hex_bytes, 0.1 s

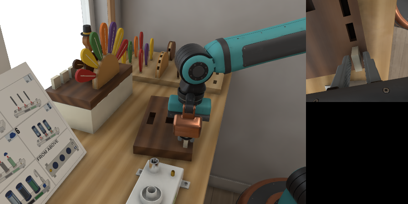R 109 493 638, 1 100 0, 99 -1 -16, 24. Base. Camera 554, 1 51 86, 100 -3 0

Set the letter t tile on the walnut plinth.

800800800800800800C83800800800
